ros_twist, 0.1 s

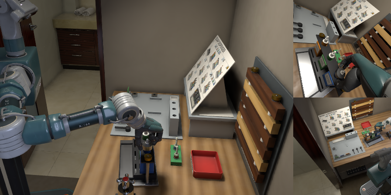R 532 -392 155, 0 0 -100, 87 49 0, 41, tips 15 19 124, 24 74 125, 7 75 126, -10 40 66, -22 39 59. Base. Camera 375 -1135 750, 18 86 -47, 98 -19 2

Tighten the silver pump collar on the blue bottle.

twist: {linear: {x: 0.004, y: 0.004, z: -0.007}, angular: {x: -0.01, y: -0.07, z: 1.90}}
gripper: {position: 0.042}
thumb: {thumb_x: 0.000, thumb_y: 0.000, thumb_z: 0.000}
index: {index_x: 0.000, index_y: 0.000, index_z: 0.000}
middle: {middle_x: 0.000, middle_y: 0.000, middle_z: 0.000}
ring: {ring_x: 0.000, ring_y: 0.000, ring_z: 0.000}
little: {little_x: 0.000, little_y: 0.000, little_z: 0.000}
cmd_vel: {linear: {x: 0.000, y: 0.000}, angular: {z: 0.00}}
